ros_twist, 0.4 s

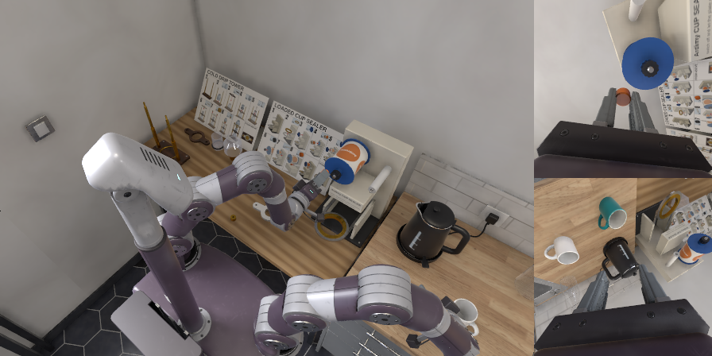R 388 -458 388, 66 31 -69, -5 93 38, 52. L 558 0 409, 100 -1 1, 1 48 -88, 25. Base. Camera -171 -347 1352, 49 40 -77, 63 -78 -1

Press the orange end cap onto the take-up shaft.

right_twist: {linear: {x: -0.001, y: 0.000, z: 0.001}, angular: {x: 0.00, y: 0.00, z: 0.00}}
right_gripper: {position: 0.052}
left_twist: {linear: {x: -0.001, y: 0.000, z: 0.000}, angular: {x: 0.00, y: 0.00, z: 0.00}}
left_gripper: {position: 0.012}
cmd_vel: {linear: {x: -0.108, y: -0.192}, angular: {z: -0.004}}
